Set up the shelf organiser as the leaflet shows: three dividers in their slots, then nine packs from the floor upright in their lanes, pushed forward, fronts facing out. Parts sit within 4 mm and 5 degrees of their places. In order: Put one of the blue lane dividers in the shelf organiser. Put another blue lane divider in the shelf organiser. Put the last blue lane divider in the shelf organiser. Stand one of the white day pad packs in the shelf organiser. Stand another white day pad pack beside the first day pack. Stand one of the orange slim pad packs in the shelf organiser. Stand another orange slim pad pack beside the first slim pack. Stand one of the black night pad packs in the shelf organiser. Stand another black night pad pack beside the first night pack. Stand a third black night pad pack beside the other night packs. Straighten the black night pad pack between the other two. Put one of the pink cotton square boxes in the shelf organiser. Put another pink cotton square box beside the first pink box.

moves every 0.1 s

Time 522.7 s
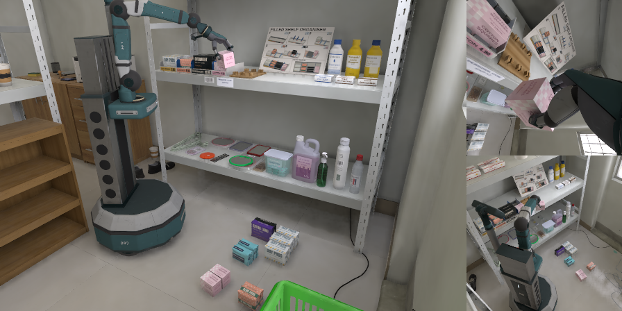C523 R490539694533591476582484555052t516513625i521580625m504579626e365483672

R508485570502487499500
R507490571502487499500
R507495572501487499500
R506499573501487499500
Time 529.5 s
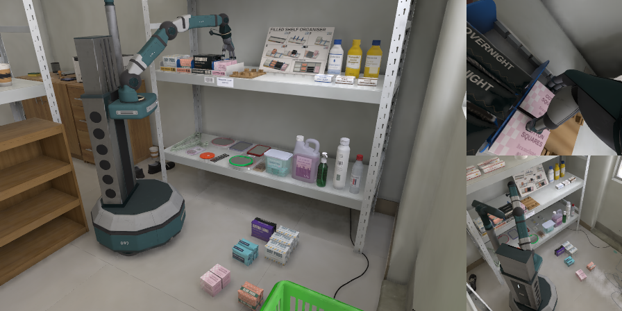C523 R491555762488592463553538576076t515501624i521592625m504592625e414508707

hold
hold
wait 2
R500500499i501500500
R500500498
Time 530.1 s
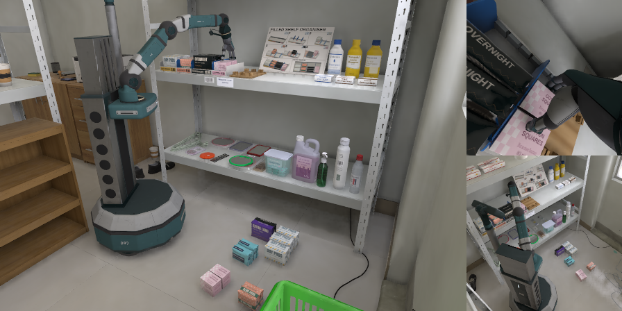C523 R491555762488592463553538576076t515501624i521593625m504592625e413508706

hold
R499499498501500499500
Ri500499500
R499499499500500500500
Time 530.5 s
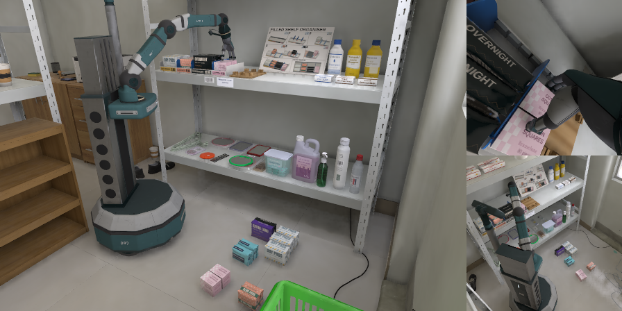C523 R491555761489592463554537576076t515501624i522592625m504592625e412507706

hold
hold
R500500499i499499500
hold
hold
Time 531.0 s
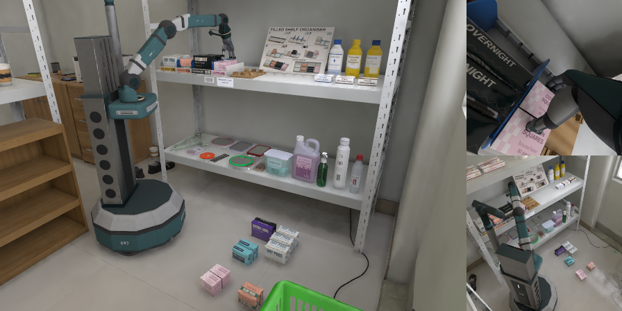C523 R491555761488592463553537576076t515501624i521592625m504592625e413507706

hold
R501498501
R501495503501500499500
R501488504502499496500i500500501
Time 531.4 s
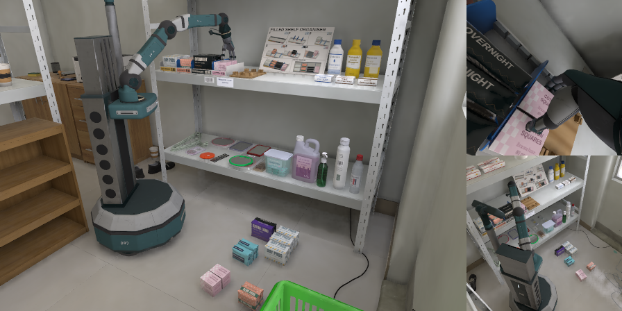C523 R492554762489593464554536576076t515501624i521592625m504592625e413507706

R501480502504498494500i500501500
R501470495505498491500
R500464485506500490500t500494500i500507500m500506500
R498463470506504491500t500484497i500517497m500517498
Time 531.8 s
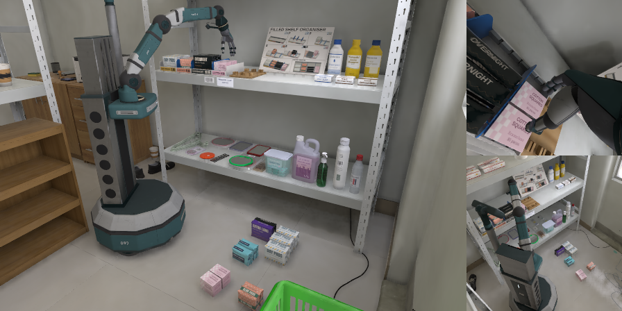C523 R492541758502596471557523579083t515498624i521597626m504595626e407501701

R498468458506507492500
R498479447506511493500
R497489440506514493500
R497496436506515494500m500501500
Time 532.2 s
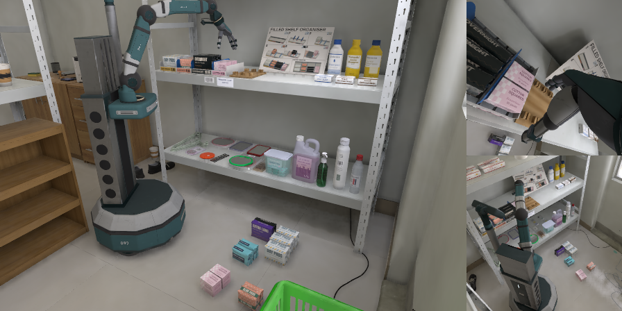C523 R491533736508597479572509569096t515485622i521609623m504609623e392489686

R497500434505516495500
R498503433505518497500
R499505433504519498500
R500508433504519498500
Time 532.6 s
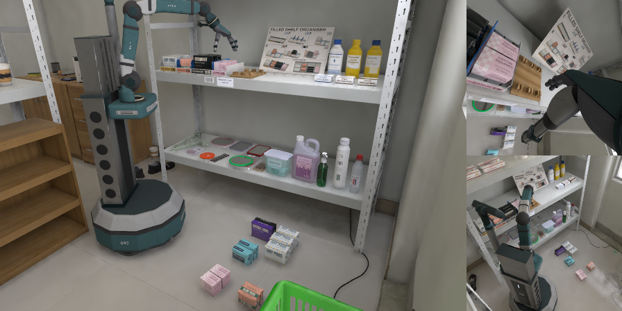C523 R490535709508598485587500549096t515485621i521609623m504609624e379485676

R499511433505520498500
R499515433505520496500
R499518434505520494500
R499522435505519492500
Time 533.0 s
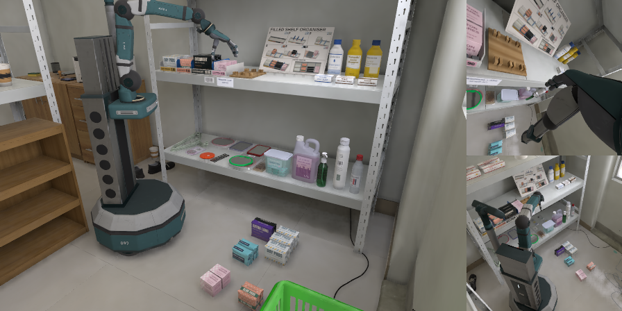C523 R490541683511599491597491521096t515485621i521609623m504609624e369483672

R499526436504519492500
R500531438504518492500
R501535441504518492500
R500537444503516492500
